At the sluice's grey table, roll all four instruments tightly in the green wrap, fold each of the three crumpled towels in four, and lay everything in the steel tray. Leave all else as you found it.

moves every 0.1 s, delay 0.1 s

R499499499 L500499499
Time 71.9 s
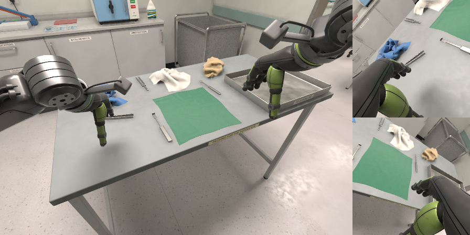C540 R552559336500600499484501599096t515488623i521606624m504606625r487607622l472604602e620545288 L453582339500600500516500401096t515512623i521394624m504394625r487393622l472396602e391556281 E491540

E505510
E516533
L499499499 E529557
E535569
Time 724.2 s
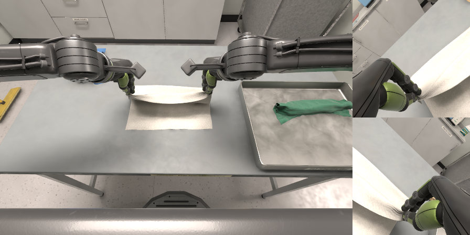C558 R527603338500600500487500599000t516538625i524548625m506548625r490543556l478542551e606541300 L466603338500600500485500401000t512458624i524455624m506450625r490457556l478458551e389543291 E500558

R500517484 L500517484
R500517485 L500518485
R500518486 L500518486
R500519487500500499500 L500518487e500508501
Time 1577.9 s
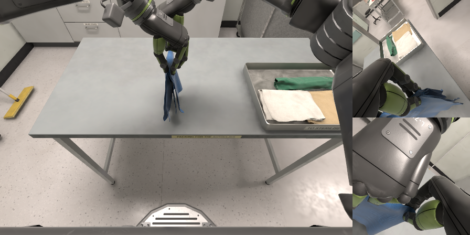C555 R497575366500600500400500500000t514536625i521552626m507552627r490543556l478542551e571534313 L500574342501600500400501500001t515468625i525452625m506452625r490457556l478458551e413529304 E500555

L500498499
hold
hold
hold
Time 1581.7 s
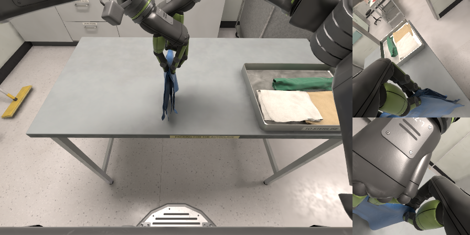C555 R498574366500600500400500500000t514536625i521552626m507552627r490543556l478542551e572534313 L501573342501600500400501500001t515468625i525452625m506452625r490457556l478458551e414528304 E500555

B500451500
B500444500
B499441500
R498499498 B499441500
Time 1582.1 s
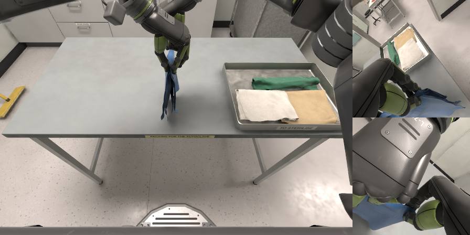C555 R498574366499600500400499500000t514536625i521552626m507552627r490543556l478542551e568534313 L500573342500600500400500500001t515468625i525452625m506452625r490457556l478458551e410528305 E500555

B499445500
B500451500
B500460500
B500471500
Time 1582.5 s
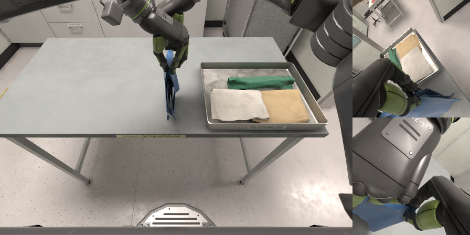C555 R497574366499600500400499500000t514536625i521552626m507552627r490543556l478542551e567534313 L499573342500600500400500500001t515468625i525452625m506452625r490457556l478458551e409528305 E500555

B500483499
hold
hold
hold
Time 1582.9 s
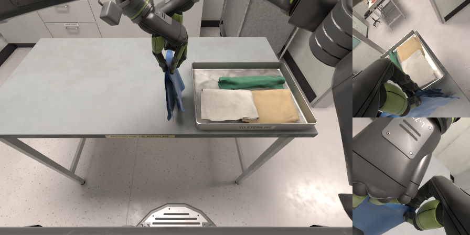C555 R496574366499600500400499500000t514536625i521552626m507552627r490543556l478542551e569534313 L499573342500600500400500500001t515468625i525452625m506452625r490457556l478458551e411529304 E500555

hold
hold
hold
hold
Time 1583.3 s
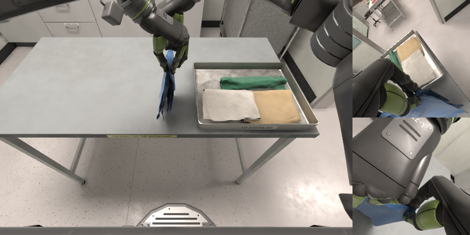C555 R497574366500600500400500500000t514536625i521552626m507552627r490543556l478542551e571534313 L500573342501600500400501500001t515468625i525452625m506452625r490457556l478458551e413528304 E500555

hold
hold
hold
R499499498 L499499498 B500499500
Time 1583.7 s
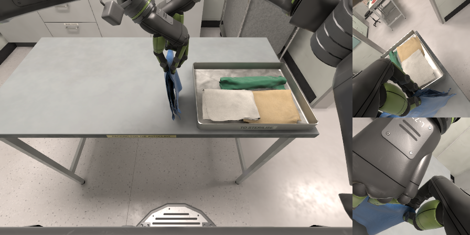C555 R497574366500600500400500500000t514536625i521552626m507552627r490543556l478542551e571534313 L500573342501600500400501500001t515468625i525452625m506452625r490457556l478458551e413528304 E500555

R498499497 L498499497 B501498500
R497499496 L497499497 B502496500
R496499496 L496499497 B503495500
R495499496 L495499496 B503494500
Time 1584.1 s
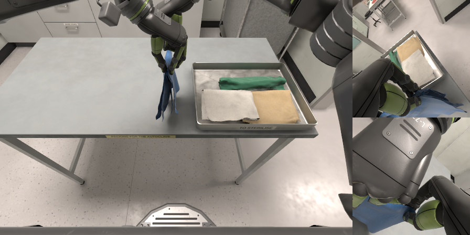C555 R496574365500600500400500500000t514536625i521552626m507552627r490543556l478542551e571534313 L499573341501600500400501500001t515468625i525452625m506452625r490457556l478458551e412529304 E500555

R494498495 L494499495 B504493500
R492498494 L492499494 B505492500
R491499494 L491499494 B505491499
R490500494 L490499494 B505490499
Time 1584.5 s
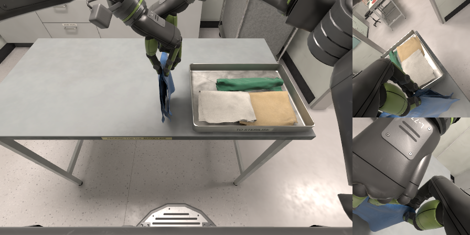C555 R492574363500600500400500500000t514536625i521552626m507552627r490543556l478542551e569533313 L495574340501600500400501500001t515468625i525452625m506452625r490457556l478458551e408529302 E500555

R490499492 L490498493 B506489500
R489498492 L489498492 B507488500
R488499492 L488499492 B507487500
R487499492 L488499492 B507486500
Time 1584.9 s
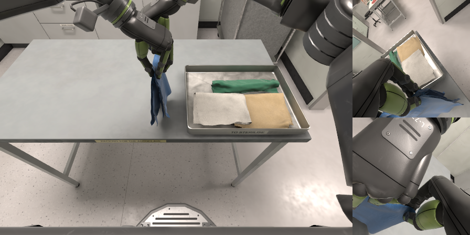C555 R487574361500600500400500500000t514536625i521552626m507552627r490543556l478542551e567533313 L490573337501600500400501500001t515468625i525452625m506452625r490457556l478458551e403530299 E500555

R487499491 L487499491e489499491 B507486500
R487498491 L487499491 B507486499
R487499490e492497500 L486499491 B508486499
R486499490e491496500 L486499491 B508485500
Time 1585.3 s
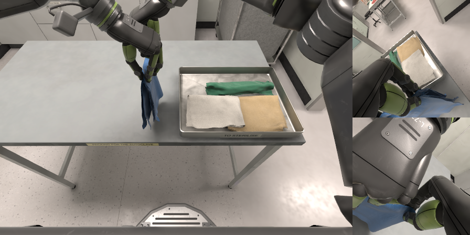C555 R481574357500600500400500500000t514536625i521552626m507552627r490543556l478542551e564532313 L484573333501600500400501500001t515468625i525452625m506452625r490457556l478458551e398530295 E500555

R486499492e490497500 L486499491 B508485500
R486499491 L486499491 B508485500
R487498491 L487499491 B508486499
R487499491 L487499491 B507486499
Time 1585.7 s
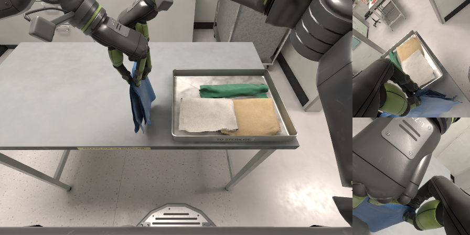C555 R475574354500600500400500500000t514536625i521552626m507552627r490543556l478542551e560531313 L477573330501600500400501500001t515468625i525452625m506452625r490457556l478458551e392531290 E500555

R487499491 L487499491 B507486500
R488499491 L487499492 B507487500
R488498492 L489499492 B507488500
R488499493 L489499493 B507488500
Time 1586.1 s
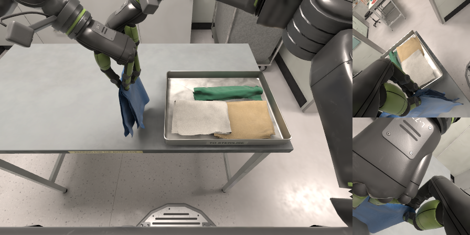C555 R469574351500600500400500500000t514536625i521552626m507552627r490543556l478542551e557530313 L471574327501600500400501500001t515468625i525452625m506452625r490457556l478458551e388533286 E500555

R490499493 L489499493 B506488500
R491499493 L491499493 B505490499
R492498493 L493498493 B505491499
R493498494 L492498494 B505492500
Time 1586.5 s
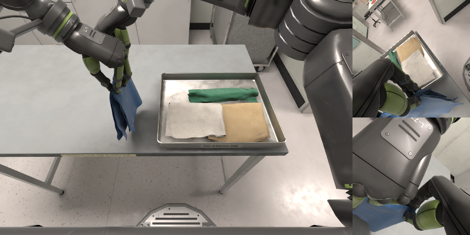C555 R464574348500600500400500500000t514536625i521552626m507552627r490543556l478542551e553530313 L467574324501600500400501500001t515468625i525452625m506452625r490457556l478458551e384534281 E500555

R494499495e493497499 L493499496 B504493500
R495499496 L495500496e497499495 B503494500
R496498496 L497499496 B502495500
R498498497 L498498497 B502496500
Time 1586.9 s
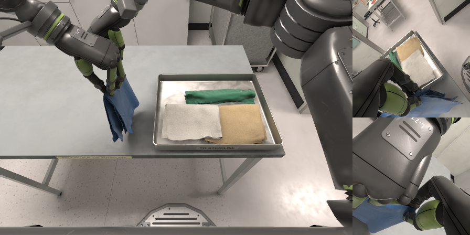C555 R461574346500600500400500500000t514536625i521552626m507552627r490543556l478542551e552529312 L464574322501600500400501500001t515468625i525452625m506452625r490457556l478458551e383535279 E500555

R499499497
L500499499
hold
hold
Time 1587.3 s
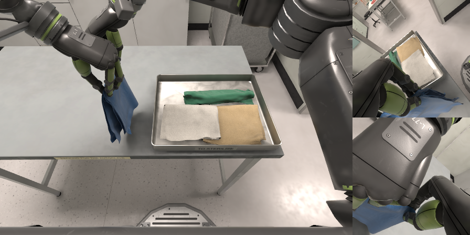C555 R460574346500600500400500500000t514536625i521552626m507552627r490543556l478542551e551529313 L463574322501600500400501500001t515468625i525452625m506452625r490457556l478458551e382535278 E500555

hold
hold
hold
hold
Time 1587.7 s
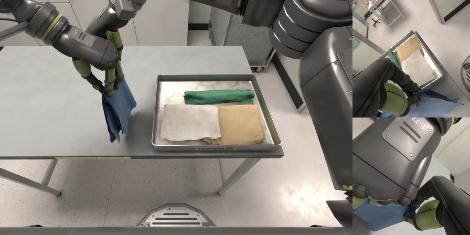C555 R460574346500600500400500500000t514536625i521552626m507552627r490543556l478542551e551529313 L463574322501600500400501500001t515468625i525452625m506452625r490457556l478458551e382535278 E500555

hold
R502498499500500502500 L502500499500500502500
R503498500500500504500 L503501500500500504500
R506498501500500508500 L506503501500500507500
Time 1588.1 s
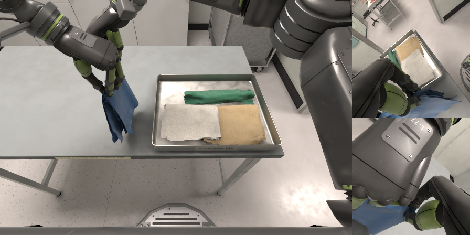C555 R460574346498600500400498500000t514536625i521552626m507552627r490543556l478542551e552529313 L463574322499600499400499500001t515468625i525452625m506452625r490457556l478458551e383535279 E500555

R509497501500500511500 L509505501501500511500
R513498502500500513500 L513506501501499513500
R515498502500500514500 L515506501500499514500
R518500501500500513500 L518506500500500513500
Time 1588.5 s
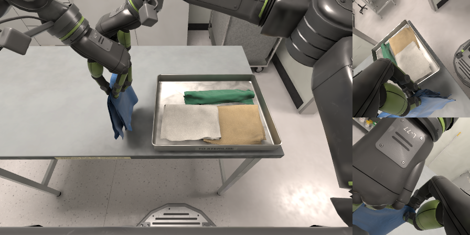C555 R464574347481598500402481500000t514537625i521552626m507552627r490543556l478542551e561534314 L466576323483598500402483499001t515468625i525452625m506452625r490457556l478458551e388530284 E500555

R521502500500499511500 L521506500500500511500
R523503499500499510500e530518497 L522505499500500510500t503465486e527485519
R524504499500500508500 L522504499500500508500
R524504499500500506500 L523504499500500506500
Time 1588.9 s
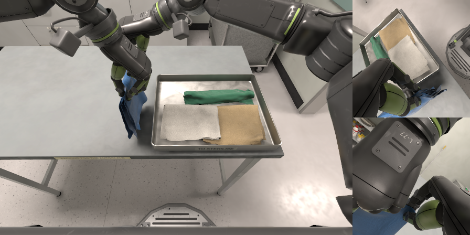C555 R471575347465594500406465499000t514537625i520553626m507552627r490543556l478542551e575543314 L474579324466594500406466499001t515469625i525453625m506452625r490457556l478458551e399524293 E500555

R523505499500500504500 L522505499500500504500
R522506500500500503500 L521506499501500503500
R522505500500500503500 L521506499501500503500
R522506499 L521506499500500502500
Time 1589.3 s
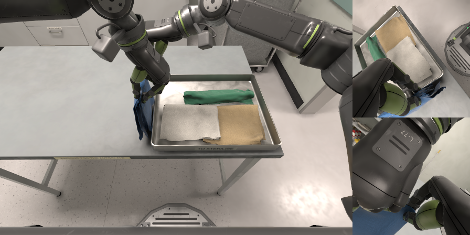C555 R481577348459591500409459500000t514537625i520553626m507552627r490543556l478542551e585549311 L483582324460592500408460499001t515469625i525453625m506452625r490457556l478458551e409521300 E500555

R522506499500500502500e517508493 L520507499500500501500e521498510
R521507499 L520507499500500501500e520499509
R521508499 L519507499e519500508
R521508499 L519508499
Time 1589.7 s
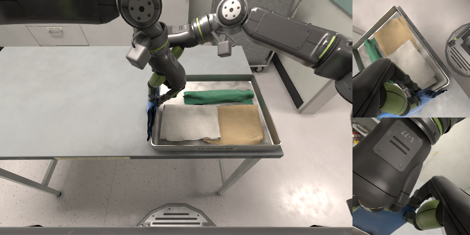C555 R490580347457590500410457500000t514537625i520553626m507552627r490543556l478542551e593553308 L492585324458591500409458499001t515469626i525453625m506452625r490457556l478458551e419521304 E500555

R520508499 L519507499
R520509499 L519508499
R520509500 L518508499m499514492
R519509499 L518509499
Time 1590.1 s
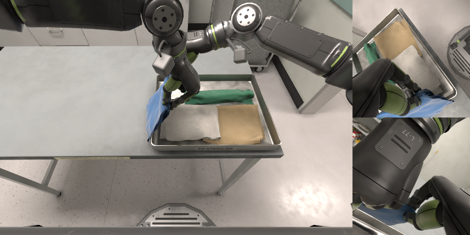C555 R499584348457590500410457500000t514537625i520553626m507552627r490543556l478542551e599556304 L500589324458591500409458499001t515469626i525453625m506452625r490457556l478458551e426522308 E500555

R519509499 L518509498
R519510499e511503492 L517510498
R518511499 L517510499e518502504
R518511499 L517510499e518503504
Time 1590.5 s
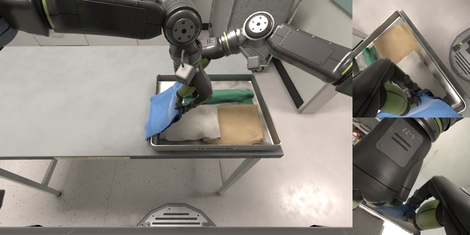C555 R508589348457590500410457500000t514537625i520553626m507552627r490543556l478542551e604559300 L508593324458591500409458499001t515469626i525453625m506453625r490457556l478458551e434524310 E500555

R518511499 L517510499
R518512499 L516511499
R518512499 L516511498
R517511499 L516510498
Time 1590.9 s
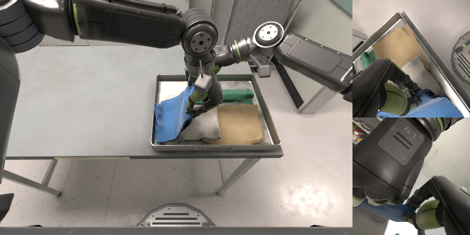C555 R516595348457590500410457500000t514537625i520553626m507552627r490543556l478542551e608562296 L516598324458591500409458499001t515469626i525453625m506453625r490457556l478458551e442526312 E500555

R517511499 L516510499
R517511499 L516510499
R517511499 L516510499
R515509499 L515509499
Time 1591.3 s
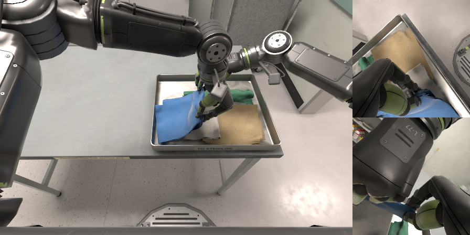C555 R524600348457590500410457500000t514537625i520553626m507552627r490543556l478542551e612565292 L524603324458591500409458499001t515469626i525453625m506453625r490457556l478458551e449530313 E500555

R513508499 L512508499
R509506499 L508505499e508511502
R505503499 L504502499e503511502
L501501499
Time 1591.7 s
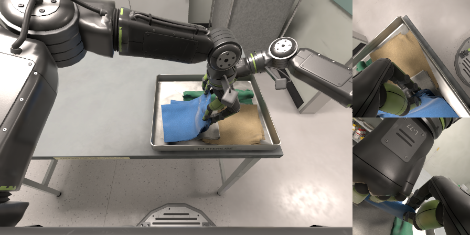C555 R529604348457590500410457500000t514537625i520553626m507552627r490543556l478542551e613567290 L528607324458591500409458499001t515469626i525453625m506453625r490457556l478458551e455534314 E500555

hold
hold
R499499499
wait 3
R498499500
L498499499
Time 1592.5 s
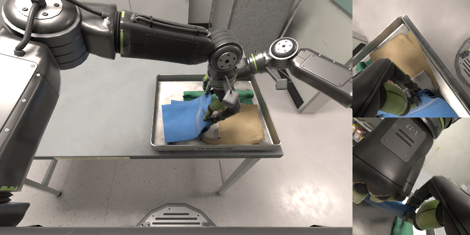C555 R529604348457590500410457500000t514537625i520553626m507552627r490543556l478542551e614567289 L529607324458591500409458499001t515469626i525453625m506453625r490457556l478458551e455535314 E500555

hold
hold
hold
R500499499 L500499499
R501500499 L501500499e502507501
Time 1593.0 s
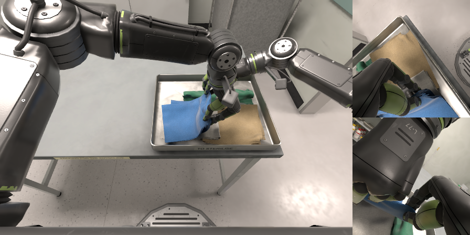C555 R529604348457590500410457500000t514537625i520553626m507552627r490543556l478542551e614567290 L529607324458591500409458499001t515469626i525453625m506453625r490457556l478458551e455535314 E500555

R503502499500500501500 L503501499500500501500e506513502
R505503499500500502500 L504503499500500502500e507512501
R507504499500500502500 L506504499500500502500e510509500
R508506499500500502500 L507505499500500502500e512511500
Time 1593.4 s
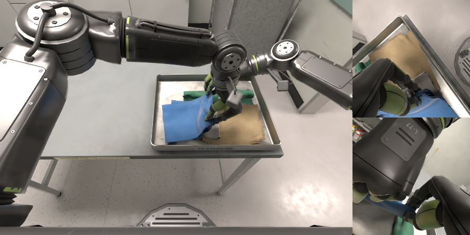C555 R531605348455589500411455500000t514537625i520553626m507552627r490543556l478542551e614568289 L530608324456590500410456499001t515469626i525453625m506453625r490457556l478458551e457538315 E500555

R508505499500500502500 L507504499500500502500e512512500
R507505499500500502500 L507504499500500502500e511510499
R507505499500500502500 L506505499500500502500e513511499
R507506499500500502500 L506505499500500502500e512513499
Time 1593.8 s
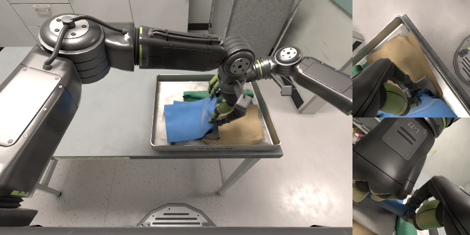C555 R534608348452588500412452500000t514537625i520553626m507552627r490543556l478542551e615570287 L534611324453588500412453500001t515469626i525453625m506453625r490457556l478458551e461543315 E500555

R506505499500500502500 L506504498501500502500e510510498
R505504499e501503499 L505504499e510509498
R503503498500500501500e501501499 L503503499500500501500e507510499
R502499500 Le505508500
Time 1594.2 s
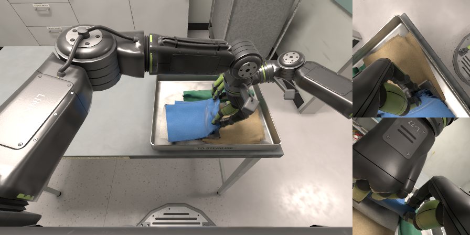C555 R537610348450587499413450500000t514537625i520553626m507552627r490543556l478542551e616571286 L536612324451587500413451499001t515469626i525453625m506453625r490457556l478458551e465547314 E500555

L499500499
R499499499
hold
hold
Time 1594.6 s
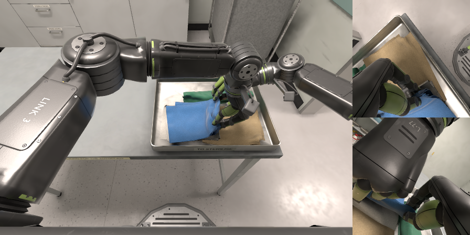C555 R537612348449586500414449500000t514537625i520553626m507552627r490543556l478542551e616572285 L537614324451587500413451500001t515469626i525453625m506453625r490457556l478458551e466550314 E500555

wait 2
Rt504528488i500486494m498487492r500500501l500500501 Lt503468487i495510495m499510493r500500501
Rt502510496i502502499m499502497r500498503l500500503 Lt501486495i499495501m501494499r500500503l501501503e502504500
Rt501488499i502517500m499518498r500497506l501498506 Lt500507498i500478501m500478500r500504506l501503505
Rt500479499i500521500m499519498r500498508l501498507 Lt500516499i501474500m500475500r500504506l500502504
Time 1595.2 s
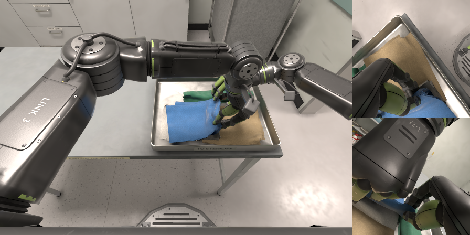C555 R537611348449586500414449500001t515538625i524553626m507554627r490542557l478542552e616572285 L537613324451587500413451499002t515467625i524450625m507451625r490457557l478459552e466550314 E500555

Rt500475500i500521499m500522499 Lt499521500i500477499m499476500r500502506
Rt500486500i500512499m500512500r500500504l500499503 L499499499t500512501i499488499m500488500r500500504l500500502
Rt500496500i500504499m500505500 Lt500504500r500499503
hold
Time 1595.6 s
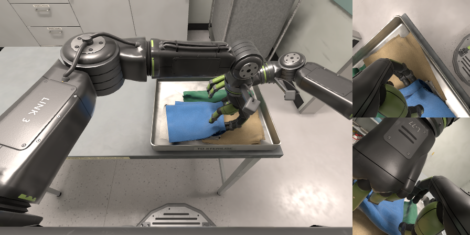C555 R537611348449586500414449500046t515516624i523577625m506577625r490540565l478539559e616571285 L537613324451587500413451499046t515484624i524423625m506423625r490460565l478461557e466550314 E500555

Lt500499500l501500502
hold
Le503504499
Ll500500501e503507499
R499498499e499500502 L499498499e502508499
R500497499 L500497499
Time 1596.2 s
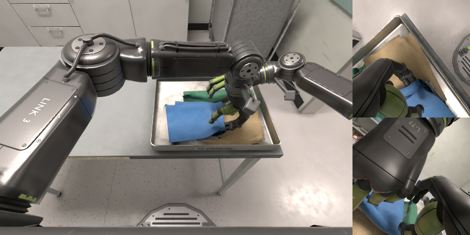C555 R537611348449586500414449500045t515517624i523577625m506577625r490540566l478539559e616571285 L537613324451587500413451500045t515483624i524423625m507423625r490460566l479461559e466551314 E500555

L500497499
R501496499 L501497499
R502495499 L502496499
R503494499500500499500 L503494499500500499500
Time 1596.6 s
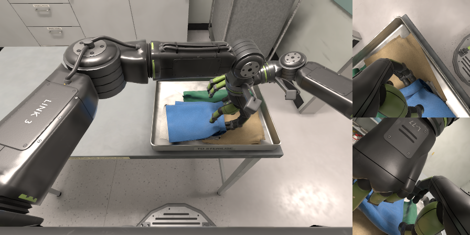C555 R538610348449586500414449500045t515517624i523577625m506577625r490540566l478539559e616571285 L537612324451587500413451499045t515483624i524423625m507423625r490460566l479461559e466552314 E500555

R505492499500500498500 L505492499500500498500
R507490499500500497500 L507491499500500498500
R507489499500500497500 L508489499500500497500
R507488499500500496500 L508487499500500496500
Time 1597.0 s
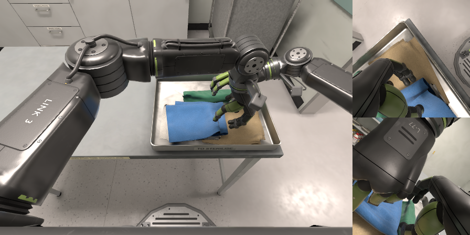C555 R540608348451587500413451500045t515517624i523577625m506577625r490540566l478539559e617569285 L539610324452588499412452499045t515483624i524423625m507423625r490460566l479461559e468551314 E500555

R507485499500500495500 L507485499501500495500
R507482499500500494500 L506482499501500494500e498492500
R505479498500500493500 L504480499500500492500e492487501
R502477498500500491500e501483503 L502477499500500491500e489490502
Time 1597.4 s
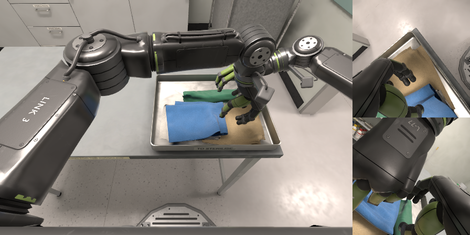C555 R544603348457590500410457500045t515517624i523577625m506577625r490540566l478539559e618565284 L543605324458591500409458499045t515483624i524423625m507423625r490460566l479461559e467549314 E500555

R499475498500500490500e499479505 L499476498500500491500e486495503
R496472500501500490500 L497474499500500489500
R496482499500500491500 L496482499500500491500
L497490499
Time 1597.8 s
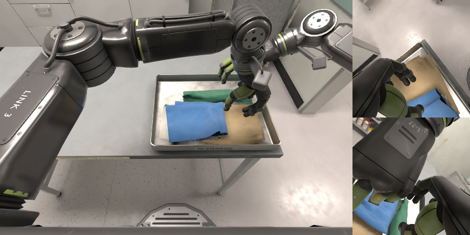C555 R545592348471596500404471500045t515517624i523577625m506577625r490540566l478539559e618557286 L545594324473596500404473499045t515483624i524423625m507423625r490460566l479461559e460545315 E500555

R499497498
hold
hold
hold
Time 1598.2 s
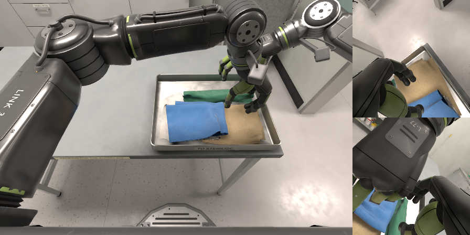C555 R545590348475597500403475500045t515517624i523577625m506577625r490540566l478539559e618555287 L545592324476597500403476499045t515483624i524423625m507423625r490460566l479461559e459545315 E500555

hold
R497498499
hold
hold
